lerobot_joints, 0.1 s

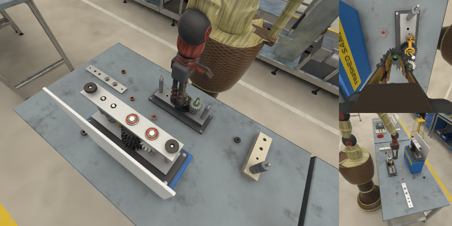R joints -1 6 41 104 1 28 90, 488 10 188, 1 0 -100, -100 0 -1, 25. Torso joints 416. Base. Camera 839 164 675, -46 -24 -86, -58 81 8
{"j1.pos": -0.9, "j2.pos": 6.0, "j3.pos": 41.4, "j4.pos": 104.1, "j5.pos": 0.6, "j6.pos": 27.7, "j7.pos": 90.3, "grip.pos": 19, "t1.pos": 416.4, "forward.pos": 0.0, "left.pos": 0.0, "turn_left.pos": 0.0}

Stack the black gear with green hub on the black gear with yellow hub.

{"j1.pos": 0.7, "j2.pos": 2.8, "j3.pos": 40.6, "j4.pos": 106.7, "j5.pos": 0.1, "j6.pos": 29.6, "j7.pos": 89.2, "grip.pos": 0, "t1.pos": 416.5, "forward.pos": 0.1, "left.pos": 0.2, "turn_left.pos": 0.0}
